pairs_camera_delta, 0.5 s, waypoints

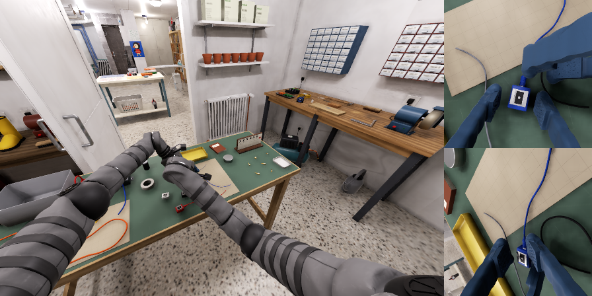R -134 133 746, 7 23 97, -3 97 -22, 22. L -176 136 788, 50 67 55, -11 68 -72, 44. Camera 594, 0 -82 -58

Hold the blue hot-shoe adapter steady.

R: position x=-3 y=+2 z=+12 rotation rx=+0.4 ry=-0.1 rz=+0.1 | L: position x=+0 y=+6 z=+4 rotation rx=+0.1 ry=-0.4 rz=-0.3 grip=-40
